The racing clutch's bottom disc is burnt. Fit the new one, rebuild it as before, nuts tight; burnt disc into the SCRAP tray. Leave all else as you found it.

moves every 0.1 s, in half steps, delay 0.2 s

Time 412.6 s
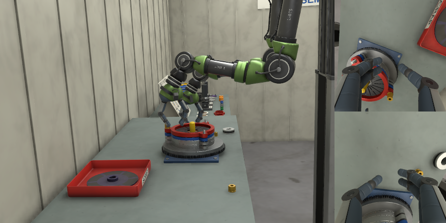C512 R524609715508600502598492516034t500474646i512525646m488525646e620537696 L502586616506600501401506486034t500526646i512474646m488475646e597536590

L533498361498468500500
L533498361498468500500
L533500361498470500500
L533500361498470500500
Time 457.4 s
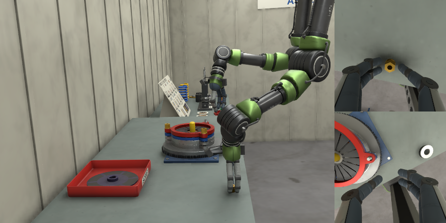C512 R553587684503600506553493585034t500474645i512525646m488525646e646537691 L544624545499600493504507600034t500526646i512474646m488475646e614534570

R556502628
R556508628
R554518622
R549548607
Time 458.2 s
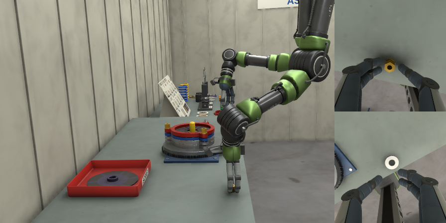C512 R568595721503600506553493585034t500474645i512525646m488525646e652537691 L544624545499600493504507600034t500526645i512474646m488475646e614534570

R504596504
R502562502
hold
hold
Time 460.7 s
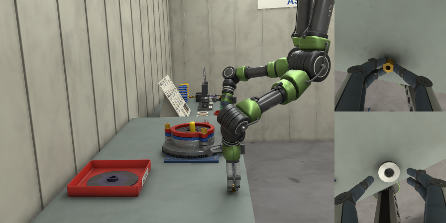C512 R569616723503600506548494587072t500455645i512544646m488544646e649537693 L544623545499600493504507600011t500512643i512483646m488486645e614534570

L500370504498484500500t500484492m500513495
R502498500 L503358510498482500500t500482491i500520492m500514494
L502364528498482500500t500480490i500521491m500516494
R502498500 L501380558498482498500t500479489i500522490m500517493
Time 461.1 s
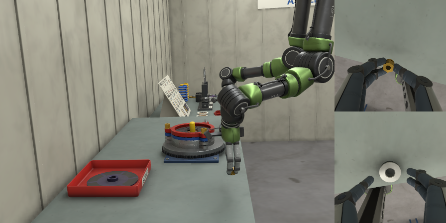C512 R569616723499600500522500597072t500455645i512544646m488544646e644537696 L544607546500600492497508600011t500513644i512483646m488486645e619535573

L499408592498484498500m500516493
L497442619498482498500t500480490i500521491
L495470637500482500500
L495488645500482500500
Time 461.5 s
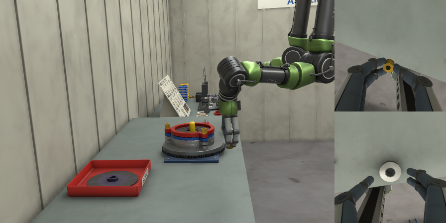C512 R569615723499600500522500598072t500455645i512544646m488544646e644537696 L543588555501600490487510599011t500513643i512483646m488487645e624536576

L496496647500482500500
L496498647500482500500
L496500647500482500500
L496500647500482500500
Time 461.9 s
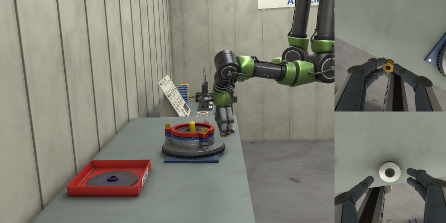C512 R569615723500600500522500598072t500455645i512544646m488544646e644537696 L542586578503599489477511597011t500513643i512483646m488487645e629537581

L496500647500484502500
L494500647500484502500t500481491m500515494
L494500649500482500500
L494498649500482500500
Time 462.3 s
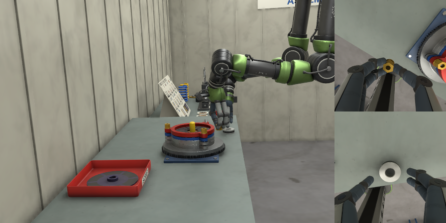C512 R569615723500600500522500598072t500455645i512544646m488544646e644537696 L541586601504599489468512594011t500513643i512483646m488487645e630537582

L496498647500482500500
L496498647500482500500
L496498647500482500500
L496498647500482500500
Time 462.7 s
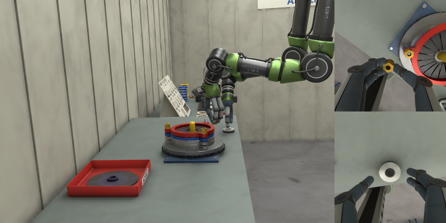C512 R569615723500600500522500598072t500455645i512544646m488544646e644537696 L540586625505599488459513590011t500513643i512483646m488487645e626537585

L496498647500484500500
L496498647500486500500
L496498647
L495498645
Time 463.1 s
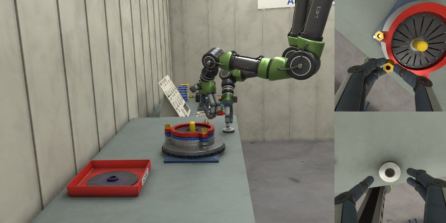C512 R569615723500600500522500598072t500455645i512544646m488544646e644537696 L538587648507599487451514586011t500513643i512483646m488487645e617535593

L496510627
L498528596
L501536560
L502526530
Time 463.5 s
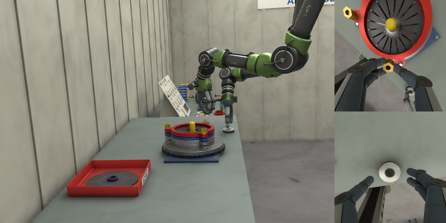C512 R569616724500600500522500598072t500455645i512544646m488544646e644537696 L537588671508599487448515584011t500513643i512483646m488487645e609530605

hold
Lt500484493i500519492m500513494
Lt500489496i500515494m500509496
hold
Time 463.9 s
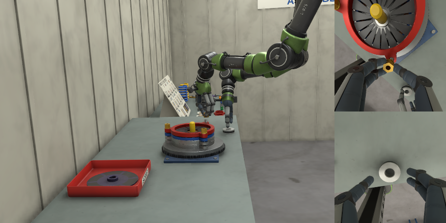C512 R569616724499600500522500598072t500455645i512544646m488544646e644537696 L537592677508599488448514584011t500513643i512483646m488487645e606528610

Lt500488495
hold
hold
L500498496
hold
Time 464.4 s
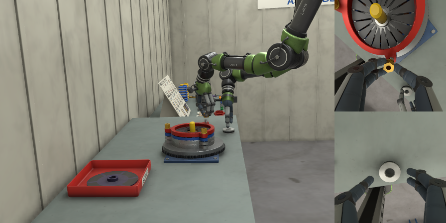C512 R569616724499600500522500598072t500455645i512544646m488544646e644537696 L537592677507599488448514584012t500514644i512483646m488487645e606528610

hold
L502498496
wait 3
L502502498504500506500
L500506498509500509500
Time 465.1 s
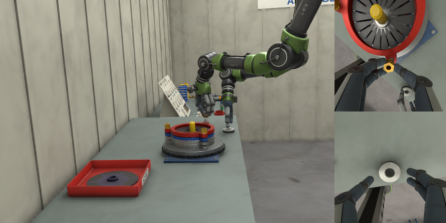C512 R569616724499600500522500598072t500455645i512544646m488544646e644537696 L537592676507599488448514584012t500514644i512483646m488487645e606528610

L502510498
L502510498506500506500
L502512498
L502514498
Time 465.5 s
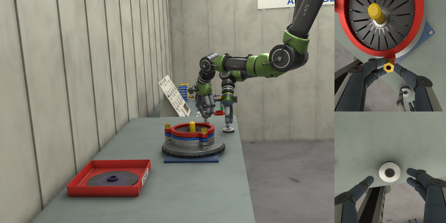C512 R569615724499600500522500598072t500455645i512544646m488544646e644537696 L537593676504600491448509585012t500514644i512483646m488487645e607529608

L500516498
L502516498
hold
hold
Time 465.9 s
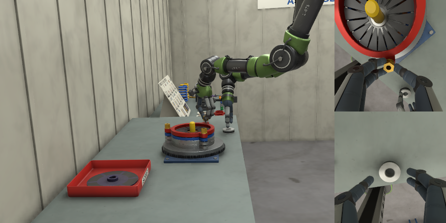C512 R569616724499600500522500598072t500455645i512544646m488544646e644537696 L537596677503600492448508585012t500514644i512483646m488487645e608529608

hold
L504498498500544500500
L506496498500590500500t500484493i500517493m500510496
L508496497500626500500t500482491i500518492m500512495
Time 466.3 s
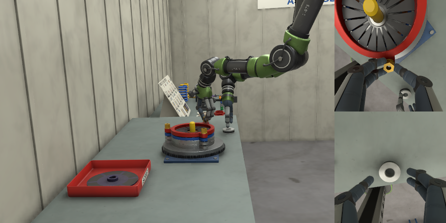C512 R569615724499600500522500598072t500455645i512544646m488544646e644537696 L537596677503600492448508585012t500514644i512484646m488487645e608529608

L508496495502644500500t500479489i500520491m500513494
L508496495502652498500
L508496495502656498500
L508494493502656498500t500478489i500520491m500514494
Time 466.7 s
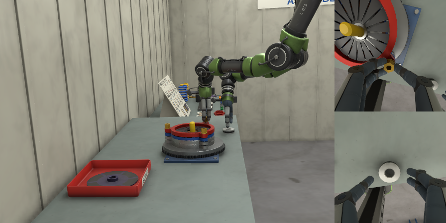C512 R569616724500600500522500598072t500455645i512544646m488544646e644537696 L537596676497600491511509599011t500514644i512484646m488488645e604528609

L505494492502656498500
L505496492502656496500
L503496492500654496500
L503494492500654496500
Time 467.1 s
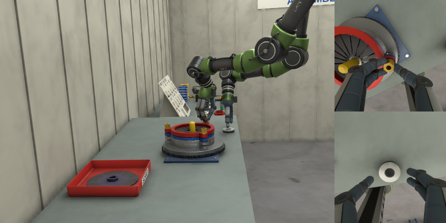C512 R569616724499600500522500598072t500455645i512544646m488544646e644537696 L538596676491600496582510557011t500514644i512484646m488488645e596522614

L501494492498654498500
L499494492498656498500
L499494492498654498500
L499494492496654498500
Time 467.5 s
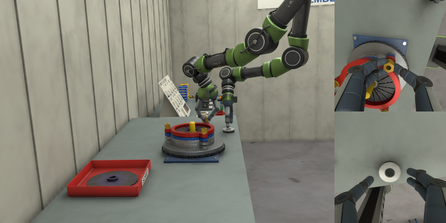C512 R569616724499600500522500598072t500455645i512544646m488544646e644537696 L537597675491600504597509477011t500513644i512484646m488488645e588513622

L498494494496654498500
L498494494496654500500
L498496496498654500500
L498496496498654500500
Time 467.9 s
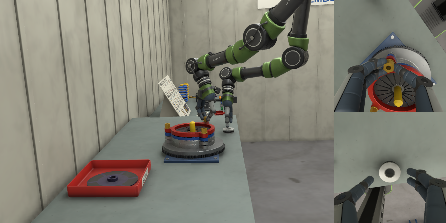C512 R569616724499600500522500598072t500455645i512544646m488544646e644537696 L537597675497600508546509412011t500513644i512484646m488488645e588510628

L498496498498654500500
L498496500498654500500
L498496500498656502500
L500496502498656502500
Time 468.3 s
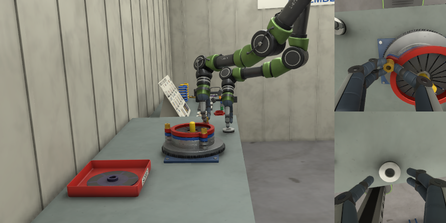C512 R569615724500600500522500598072t500455645i512544646m488544646e644537696 L536597675505600508465509407011t500513644i512484646m488487645e596516626

L502496502498654502500
L502496502500654502500
L502496502500648502500
L502494500502612504500t500479490
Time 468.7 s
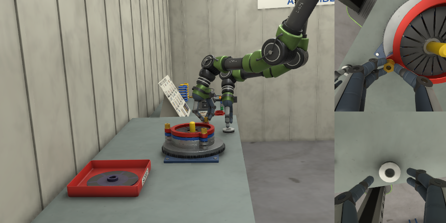C512 R569616724500600500522500598072t500455645i512544646m488544646e644537696 L536597676509600501407509465011t500513644i512484646m488488645e604524619

hold
hold
hold
hold
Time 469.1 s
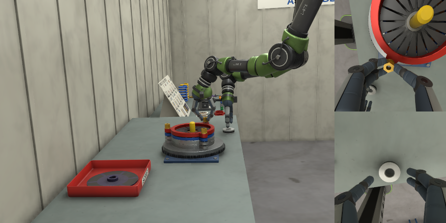C512 R569616724499600500522500598072t500455645i512544646m488544646e644537696 L536597676507600496403507522011t500513644i512484646m488487645e608528612

Lt500480490m500513495
Lt500484493i500516493m500511496
Lt500494498i500506498m500504499
Lt500501500i500499500m500499500
Lt500502500i500498500m500498500
Lt500503500i500498500m500497500
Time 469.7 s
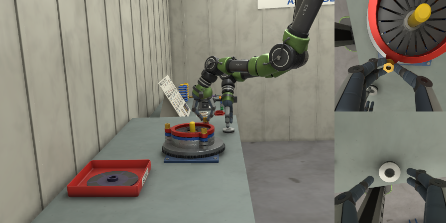C512 R569616724499600500522500598072t500455645i512544646m488544646e644537696 L536596676506600497403507524012t500514644i512484646m488487645e609528611

L502498496500500498500t500504500i500497500m500497500
Lt500508501i500493500m500492500
Lt500508501i500493500m500490500
Li500496500m500490500
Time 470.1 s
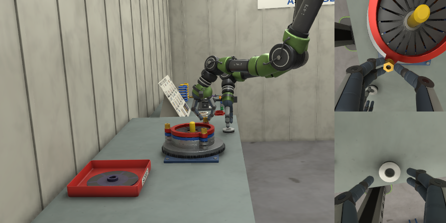C512 R569616724499600500522500598072t500455645i512544646m488544646e644537696 L536596676506600497403507524019t500517644i512480646m488483646e609528611

Li500499500m500496500
L504500498500494500500t500502500m500500501
L506498496500456500500
L508498493500410500500
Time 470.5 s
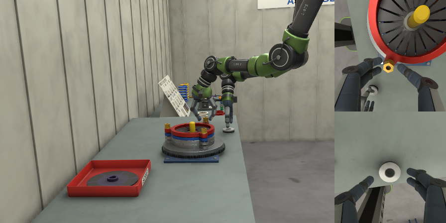C512 R569616724499600500522500598072t500455645i512544646m488544646e644537696 L536596676507600496403508524034t500525645i512474646m488473646e608528611

L506496494502372500500
L504496496500352502500
L500496496500344504500
L500496496498342504500
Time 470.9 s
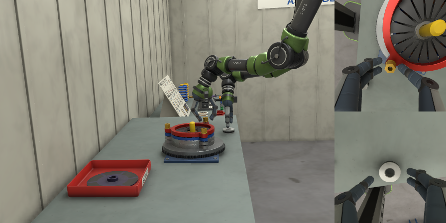C512 R569615724499600500522500598072t500455645i512544646m488544646e644537696 L537596675509600500401509487034t500526645i512475646m488475647e607527614

L500496496498342502500
L502496496498342502500
L504496494498342500500
L504496494498342500500
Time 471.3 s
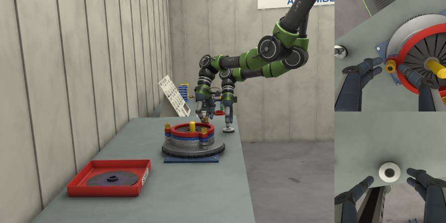C512 R569616724499600500522500598072t500455645i512544646m488544646e644537696 L537596676505600507445509417034t500526645i512475646m488475647e600520623

L504496494498342500500
L504496496498342500500
L504496496498342498500
L504496496498342498500
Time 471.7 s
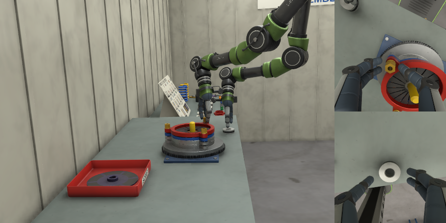C512 R569616724499600500522500598072t500455645i512544646m488544646e644537696 L537596676498600508529509405034t500526645i512475646m488475647e590511629

L506498496500342498500
L506498498500342498500
L506498498502342498500
L504496500502342498500
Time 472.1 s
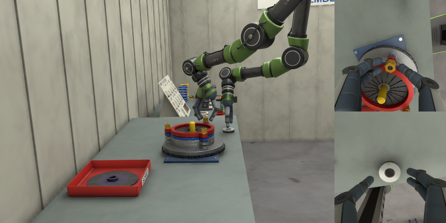C512 R569616724499600500522500598072t500455645i512544646m488544646e644537696 L537596676492600503591509460034t500526645i512475646m488475647e586509627

L504496500502340498500
L504496500502340498500
L504498500502342498500
L502498498504342500500
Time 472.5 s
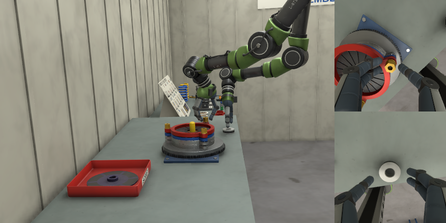C512 R569615724499600500522500598072t500455645i512544646m488544646e644537696 L537596676492600496589509545034t500526645i512475646m488475647e591518618

L502500498504342500500
L502502500504348500500
L502500502504386502500
L502500502504434502500
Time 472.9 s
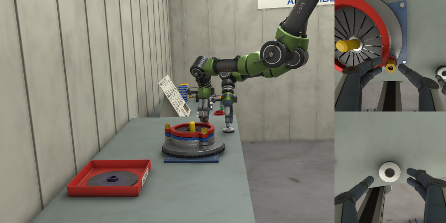C512 R569616724499600500522500598072t500455645i512544646m488544646e644537696 L537596676498600491523509597034t500526645i512475646m488475647e601526610

hold
hold
hold
hold
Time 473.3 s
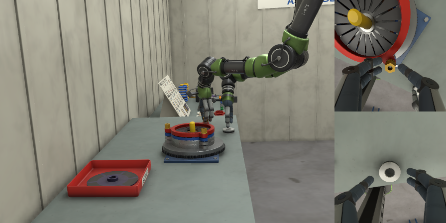C512 R569615724499600500522500598072t500455645i512544646m488544646e644537696 L537597676502600493474507596034t500526645i512475646m488475647e606529607

Lt500497500i500503500m500504500
Lt500489500i500511500m500512500
Lt500489500i500512500m500512500
Lt500489500i500512500m500511500
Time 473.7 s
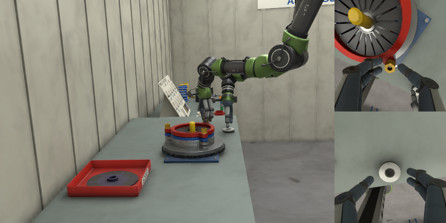C512 R569616724499600500522500598072t500455645i512544646m488544646e644537696 L537597676502600493473507596031t500525645i512476646m488477647e606529607

Lt500494497i500505498m500506497
L502498498t500482491i500512494m500513494
L502498498500504500500t500471482i500521488m500522488
L502498498500542500500t500469481i500523488m500522488
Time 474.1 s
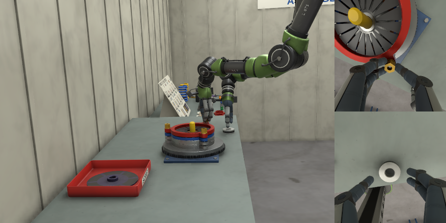C512 R569616724499600500522500598072t500455645i512544646m488544646e644537696 L537597676502600493473507596014t500517645i512485647m488487646e606529607

L504496496500590500500m500522489
L504496496500628500500m500522488
L504496496500648500500
L504496496502656498500
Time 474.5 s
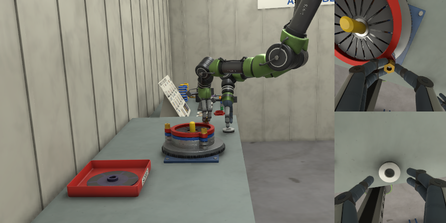C512 R569616724500600500522500598072t500455645i512544646m488544646e644537696 L537597676500600492500508600010t500514644i512487645m488488645e604528608

L504496496502660498500
L502496494502660496500
L502496494502660496500
L502494494500660496500
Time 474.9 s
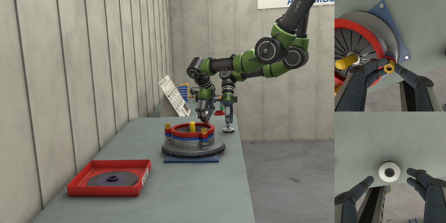C512 R569615724499600500522500598072t500455645i512544646m488544646e644537696 L537597676493600494574509566010t500514643i512487645m488488645e595522614

L502494494500660498500
L500494494500660498500
L500494494498660498500
L500494496498660498500
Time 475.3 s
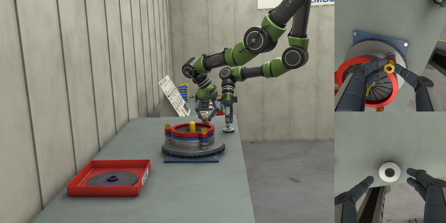C512 R569616724499600500522500598072t500455645i512544646m488544646e644537696 L537597676491600501599509486010t500514643i512487645m488488645e587512623

L500494496496660498500
L500494496496660498500
L500494496496660500500
L500496498496660500500
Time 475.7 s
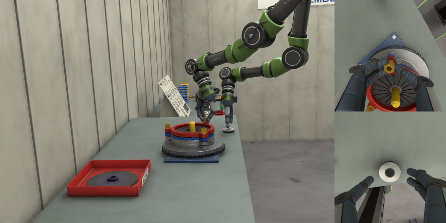C512 R569615724499600500522500598072t500455645i512544646m488544646e644537696 L537597675495600507561509422010t500514643i512487645m488488645e587508629

L500494498496660500500
L500496498498660502500
L500496500498662502500
L500496500498662502500
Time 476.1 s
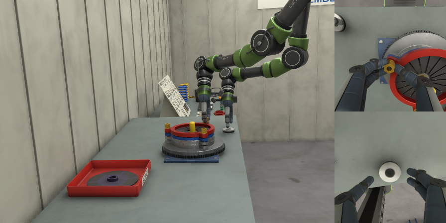C512 R569616723500600500522500598072t500455645i512544646m488544646e644537696 L536597675503600508469508405010t500514643i512487645m488488645e595515627

L502494500498662502500
L502496500498660504500
L502496500500654504500
L502494498500616506500
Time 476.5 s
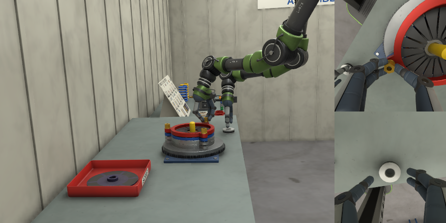C512 R569616724500600500522500598072t500455645i512544646m488544646e644537696 L536597676508600503407509463010t500514643i512487645m488488645e604524618

L502494498
L502494498500530504500
hold
hold
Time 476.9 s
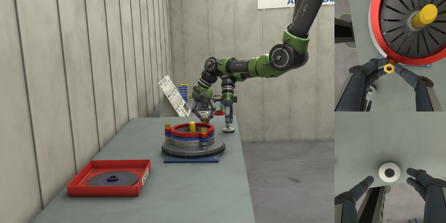C512 R569616724499600500522500598072t500455645i512544646m488544646e644537696 L536597676507600498403507521010t500514643i512487645m488488645e609528611

hold
Lt500476487i500518492m500518492
Lt500490496i500507497m500507497
Lt500501500i500499500m500499500
Lt500502500i500498500m500498500
L502496496t500503500i500497500m500497500
Lt500503500i500497500m500496500
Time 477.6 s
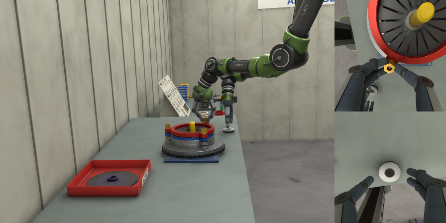C512 R569616724499600500522500598072t500455645i512544646m488544646e644537696 L536597676507600498403507524013t500516644i512485645m488487645e609529611

Lt500508500i500492500m500491500
Lt500507501i500492501m500489501
Li500494501m500492501
Lt500502501m500497501
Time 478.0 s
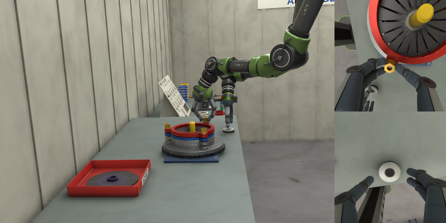C512 R569615724499600500522500598072t500455645i512544646m488544646e644537696 L536597676506600498403507524022t500520644i512481645m488482645e609529610

L502498498502496500500
L502496498502458500500
L504494496500410500500
L504494496500372500500
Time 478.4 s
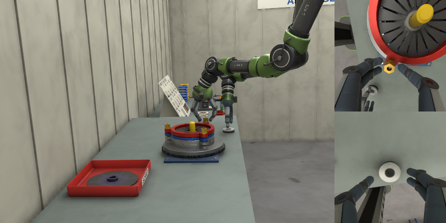C512 R569616724499600500522500598072t500455645i512544646m488544646e644537696 L536597676506600498403507524034t500526645i512476646m488475647e609529610

L502494496500352502500
L500496496500344502500
L500496496498342502500
L500496496498342502500
